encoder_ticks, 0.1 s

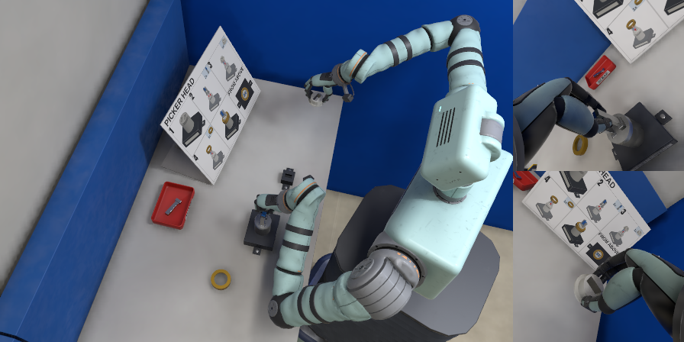R joints 55 84 -60 126 70 -65 76, 449 -274 218, 0 0 -100, 99 16 0, 31, tips 12 18 104, 17 62 105, 3 61 105. L joints 28 22 -48 124 54 -149 134, 390 104 133, 5 3 -100, -93 -37 -6, 2, tips 13 -29 104, 13 -48 105, 6 -38 53. Torso joints 305. Base. Camera 117 615 1397, 25 -42 -87, -83 -56 3
2670,3008,1360,3483,2843,1313,2915,31,12,18,104,17,62,105,3,61,105,2370,2299,1506,3461,2660,352,3571,2,13,-29,104,13,-48,105,6,-38,53,305,0,0,2048

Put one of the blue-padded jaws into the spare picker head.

2670,3009,1360,3483,2843,1313,2915,16,13,36,100,17,50,102,4,55,103,2370,2302,1501,3458,2655,361,3571,0,15,-39,101,15,-39,102,6,-37,53,305,0,0,2048
